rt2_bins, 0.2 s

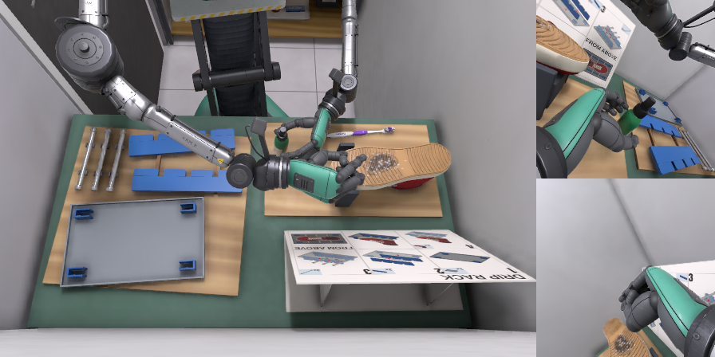R 543 177 291, -30 93 -21, 84 36 39, 0, tips 21 44 81, 18 48 125, 6 44 74, -10 40 66, -23 38 60. L 387 75 86, 2 -96 -27, -100 -1 -3, 56, tips 15 -11 125, 21 -82 126, 3 -82 126, -13 -83 122, -27 -85 109. Base. Camera 782 -60 911, -35 9 -93, 19 98 3

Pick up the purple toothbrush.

0 128 128 128 128 128 128 255 128 128 128 128 128 128 128 128 128 128 128 128 128 128 128 128 128 129 128 128 128 107 128 128 128 128 128 128 128 128 128 128 128 128 128 128 128 128 128 128
